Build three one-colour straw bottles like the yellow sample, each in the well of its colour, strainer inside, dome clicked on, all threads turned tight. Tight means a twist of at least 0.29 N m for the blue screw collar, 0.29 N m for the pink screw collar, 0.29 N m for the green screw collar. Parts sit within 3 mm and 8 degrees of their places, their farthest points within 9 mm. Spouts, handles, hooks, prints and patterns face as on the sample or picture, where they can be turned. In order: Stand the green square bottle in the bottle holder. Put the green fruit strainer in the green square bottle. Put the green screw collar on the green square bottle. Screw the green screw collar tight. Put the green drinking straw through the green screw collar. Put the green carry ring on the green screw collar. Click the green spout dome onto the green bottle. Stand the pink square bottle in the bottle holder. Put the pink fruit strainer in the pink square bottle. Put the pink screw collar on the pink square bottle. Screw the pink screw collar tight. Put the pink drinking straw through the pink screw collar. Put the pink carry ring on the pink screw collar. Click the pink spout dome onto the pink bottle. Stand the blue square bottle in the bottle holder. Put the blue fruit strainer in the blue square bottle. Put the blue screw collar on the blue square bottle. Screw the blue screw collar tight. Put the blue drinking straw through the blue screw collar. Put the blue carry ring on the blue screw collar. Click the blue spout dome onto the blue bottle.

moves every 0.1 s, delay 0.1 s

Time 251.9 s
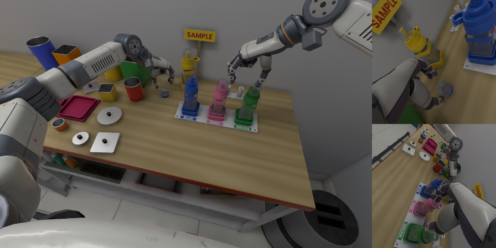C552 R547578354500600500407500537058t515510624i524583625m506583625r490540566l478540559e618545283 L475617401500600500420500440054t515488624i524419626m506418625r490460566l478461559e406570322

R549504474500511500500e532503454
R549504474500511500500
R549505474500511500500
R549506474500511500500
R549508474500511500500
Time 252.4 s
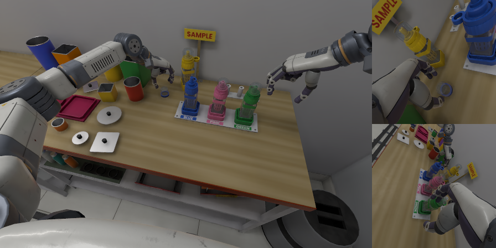C552 R572580340500600500417500555058t515510624i524583625m506583625r490540566l479539560e634546260 L475616401500600500420500440054t515488624i524419626m506418625r490460566l478461559e406570322

R546510475500511500500
R537512480500509500500e509502462
R527513486499507500500
R514508493
R505504498
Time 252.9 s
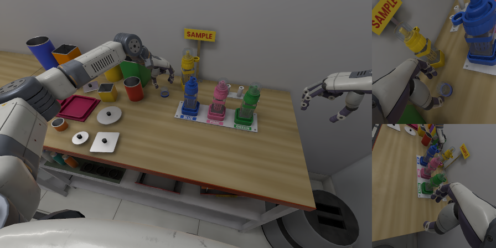C552 R593585329499600500427499569058t515510624i524583625m506583625r490540566l479539560e640549239 L475616401500600500420500440054t515488624i524419626m506418625r490460566l478461559e406570323

hold
hold
hold
L500515500t500495500i500505500m500505500
L500528501
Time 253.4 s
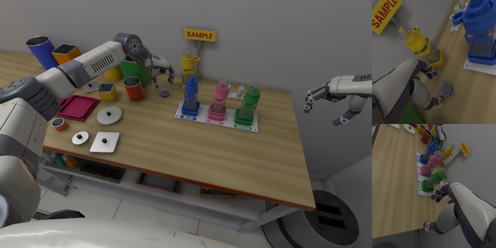C552 R594586328500600500428500569058t515510624i524583625m506583625r490540566l479539560e640549238 L475617401500600501420500440054t515487624i524419626m506418625r490460566l478461559e406570322

L500530501t500495500i500506500m500505500
L500519501t500496500i500507500m500505500
L500510500t500496500i500507500m500505500
Lt500496500i500507500m500505500
Lt500501500m500505500
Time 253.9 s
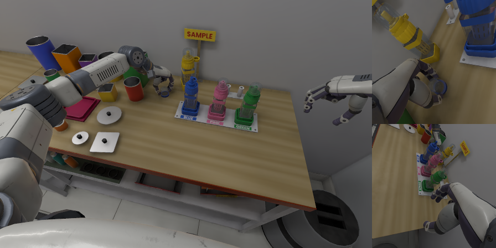C552 R594586328500600500428500569058t515510624i524583625m506583625r490540566l479539560e640549238 L475627402500600500420500440038t515481624i524429626m506427625r490460566l478461559e408574322

Li500501499m500505500
Lm500505500
Lt500499500i500503500m500501500
Lt501488498i499508499m500504498r500500499l500500499
Lt502476495i498512497m500509496r500500497l501500497
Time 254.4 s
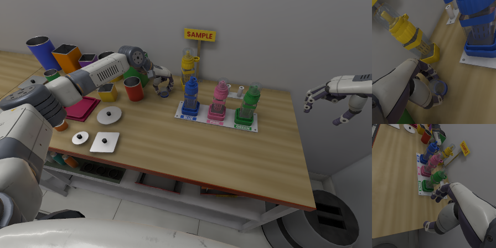C552 R594586328500600500428500569058t515510624i524583625m506583625r490540566l479539560e640549238 L475627402500600500420500440036t515483624i524432626m506432626r490460566l478461559e408574322

Lt503469492i498515496m500513495
L500493500t502478495i499511497m500509497r500500497l501499497
L501480499t502480496r500500497
L505465496r500500497l500500498
L511454491r500500497l500500498
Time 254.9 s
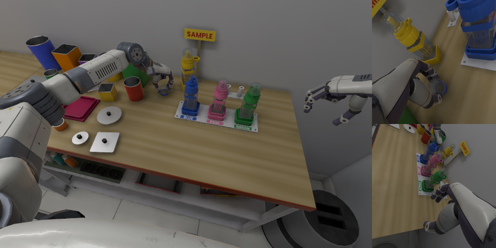C552 R594586328500600500428500569058t515510624i524583625m506583625r490540566l479539560e640549238 L475622401500600500420500440033t515481624i524433626m506432625r490460561l479460555e407573322

L517450485e496478503
L522451482r500499497l500499498e498476504
L525453480
L527455478t502478495l500499498
L528457476t502476494i498513496m500511496r499499498
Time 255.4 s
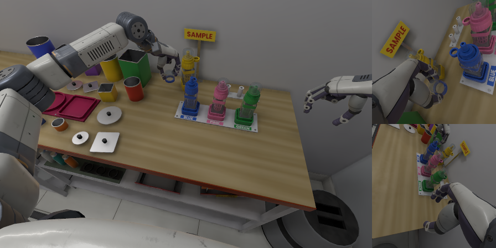C552 R594586328500600500428500569058t515510624i524583625m506583625r490540566l479539560e640549238 L485598393500600501420500440033t515481624i524433626m506432625r490459558l479459552e406563324

L529458475t502478494i498512496m500510496l500499499
L532460473t502480496i498510497m500509497r500499499
L535465472t502478495i498511497r500498499
L531480475500500500500
L522501482t502480495i498510497
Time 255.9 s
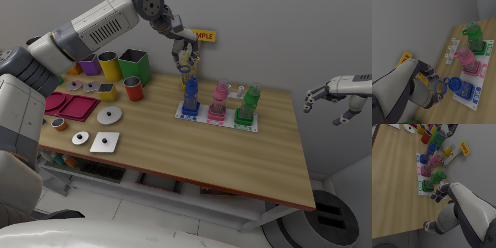C552 R594586328500600500428500569058t515510624i524583625m506583625r490540566l479539560e640549238 L501578380500600501420500440033t515481624i524433625m507432625r490457556l478458551e412555327

L511513490
hold
L500503500
hold
hold
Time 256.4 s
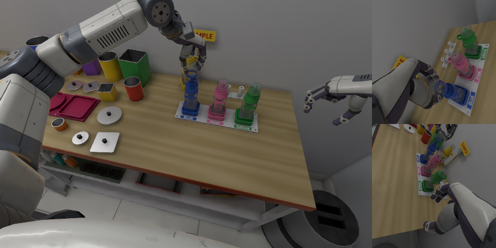C552 R594586328500600500428500569058t515510624i524583625m506583625r490540566l479539560e640549238 L505581376500600501420500440033t515481624i524433625m507432625r490457556l478458551e414556328

L500507501499500499500
L500515501499500498500e496505498
L500519501499500498500
L499517500
L500514500
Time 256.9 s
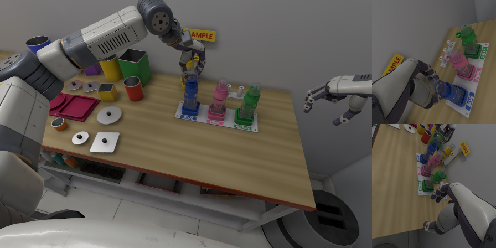C552 R594586328500600500428500569058t515510624i524583625m506583625r490540566l479539560e640549238 L506586376502600500420501440033t515481624i524433625m507432625r490457556l478458551e413557328

L500512500
L501512500
L500513500
L500512500
L499514500t502478495i499511497m499509497
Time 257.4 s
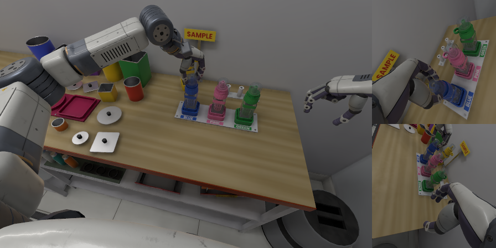C552 R594586329500600500428500569058t515510624i524583625m506583625r490540566l479539560e640549238 L506592377502600500420502440033t515481624i524433625m507432625r490457556l478458551e412561327

L500514500t503476494i499512496m499510496
L500512500t503473493i498514496m499511496
L500506500t503472493m500512496
L499500501m500512496
L500500501
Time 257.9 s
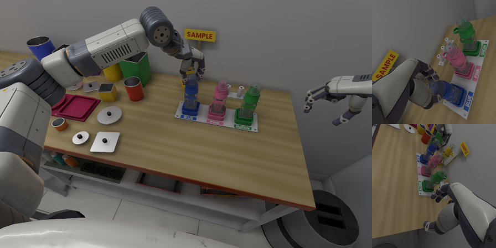C552 R594586329500600500428500569058t515510624i524583625m506583625r490540566l479539560e640549238 L506592377502600500420502440032t514480624i524433625m506432625r490457556l478458551e412561327

L500500500
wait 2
Lt502480496i498511497m500509497
Lt501490499i499506499m500505499
L500499500t500499500i501500500m500501500
L500498500t500502500i500498500m500498500
L500497500t500503500i500496500m500496500
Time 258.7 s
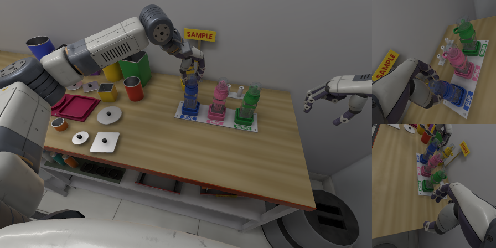C552 R594586328500600500428500569058t515510624i524583625m506583625r490540566l479539560e640549238 L505592376502600499420501440035t514482624i524432626m506431625r490457556l478458551e412561327

L500490500t500509500i500487500m500488500r500501502l500501501
L500479500t501512500i500484500m500485500r500504504l501503503
L496470495t501507500i500488500r500501505l500501504
L489465487t500502500i499495500m500495500r500501503l500501503
L482463478t500499500r500499504l500500502e483481493
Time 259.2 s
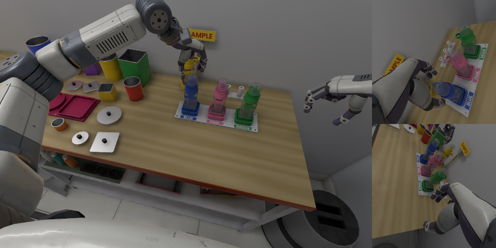C552 R594586328500600500428500569058t515510624i524583625m506583625r490540566l479539560e640549238 L504582375502600500420501440062t515493624i524415626m506416625r490459560l478460554e412558327

L477465472r500500504l500500503e476482489
L475469468t500499500
L474473467r500500502l501500502
L477479470r500500502l501500502
L481492476r500501501
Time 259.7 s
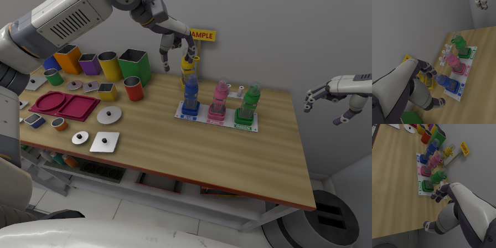C552 R594586328500600500428500569058t515510624i524583625m506583625r490540566l479539560e640549238 L493566360502600500420502440061t515491624i523415626m506415626r490459565l478460558e401550322

L488501485r500501501l500500501
L495502494
L499501499
hold
hold
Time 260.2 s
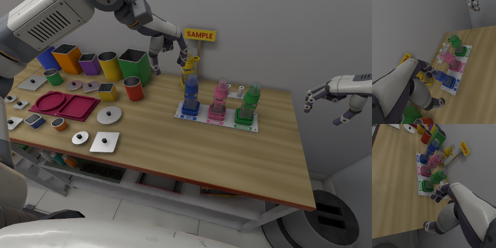C552 R594586328500600500428500569058t515510624i524583625m506583625r490540566l479539560e640549238 L488565355502600500420501440061t515491624i523415626m506415626r490460566l478461559e395550318

hold
hold
hold
hold
hold
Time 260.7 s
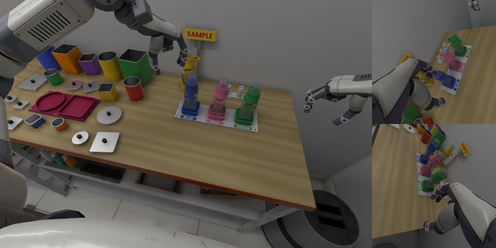C552 R594586328500600500428500569058t515510624i524583625m506583625r490540566l479539560e640549238 L488565355502600500420501440061t515491624i523415626m506415626r490460566l478461559e395550318

hold
hold
hold
hold
hold
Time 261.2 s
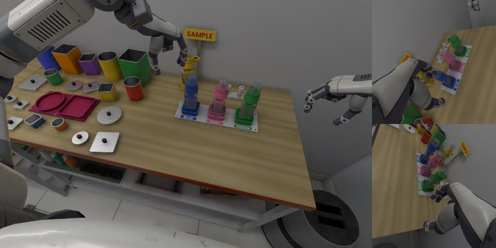C552 R594586328500600500428500569058t515510624i524583625m506583625r490540566l479539560e640549238 L488565355502600500420501440061t515491624i523415626m506415626r490460566l478461559e395550318

done
